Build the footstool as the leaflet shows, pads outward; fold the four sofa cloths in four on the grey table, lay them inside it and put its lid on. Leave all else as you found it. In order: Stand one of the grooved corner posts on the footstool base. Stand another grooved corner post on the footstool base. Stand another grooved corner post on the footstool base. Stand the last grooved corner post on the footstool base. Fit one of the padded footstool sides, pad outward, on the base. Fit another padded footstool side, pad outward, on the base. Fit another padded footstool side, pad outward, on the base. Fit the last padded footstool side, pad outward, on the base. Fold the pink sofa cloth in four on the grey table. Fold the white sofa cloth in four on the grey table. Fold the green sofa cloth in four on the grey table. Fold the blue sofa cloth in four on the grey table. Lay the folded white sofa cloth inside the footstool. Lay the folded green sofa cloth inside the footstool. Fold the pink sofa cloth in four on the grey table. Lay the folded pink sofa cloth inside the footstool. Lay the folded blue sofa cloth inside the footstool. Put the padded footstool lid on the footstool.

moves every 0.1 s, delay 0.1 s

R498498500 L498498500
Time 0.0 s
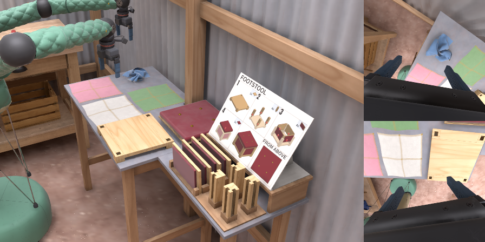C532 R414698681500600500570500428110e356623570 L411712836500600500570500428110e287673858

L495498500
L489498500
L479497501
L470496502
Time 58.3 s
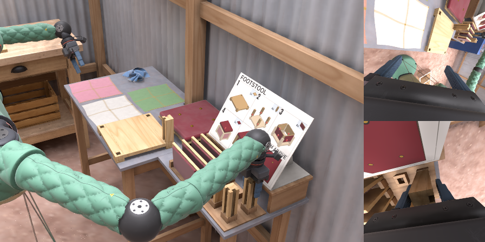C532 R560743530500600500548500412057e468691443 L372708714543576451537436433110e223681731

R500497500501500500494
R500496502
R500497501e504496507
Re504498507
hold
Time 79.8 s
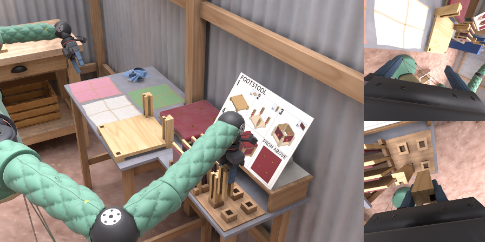C532 R532718520501600500554500416040e453680420 L372708714543576451537436433110e223680731

R451491503500490501500
R451493505500490501500
R453494509500490501500
R456495517500490501500
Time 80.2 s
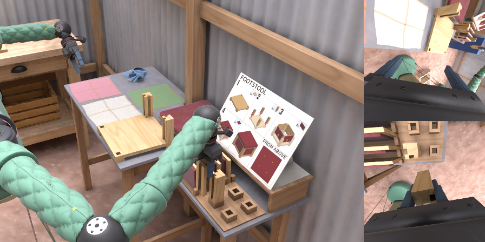C532 R512714522501600500565500424040e447680414 L372708714543576451537436433110e223680731

R460495525500489500500
R465497532500489500500e514497516
R468499537500490501500e519497521
R470499539501490501500e521497525
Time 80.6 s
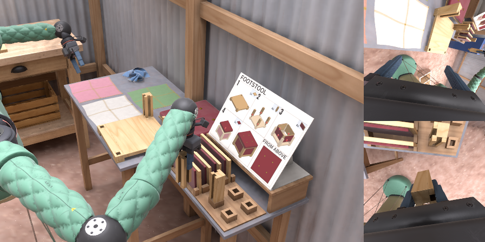C532 R496713533501600499577499436040e451679419 L372708714543576451537436433110e223680732

R469499540501489500500
R470498540500489500500
R470498540500490500500
R470499539501490500500
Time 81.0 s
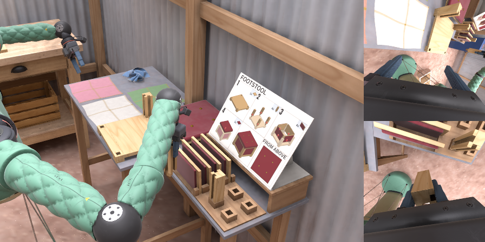C532 R484713551500600499586499448040e461679430 L372708714543576451537436433110e223680732

R469499539501489500500e523498536
R469498539500489501500e524497540
R470498539500490501500e523496541
R470499539500490500500
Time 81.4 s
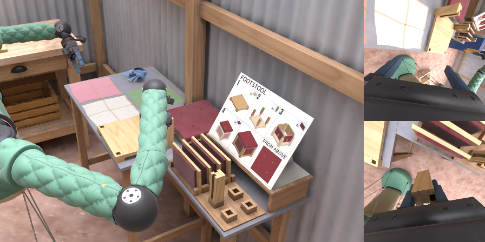C532 R470713568500600499593500462040e470677446 L372708714543576451537436433110e223680731

R470499538501490500500
R470498539501489500500
R471499538500489500500
R470499539500489500500e517496553
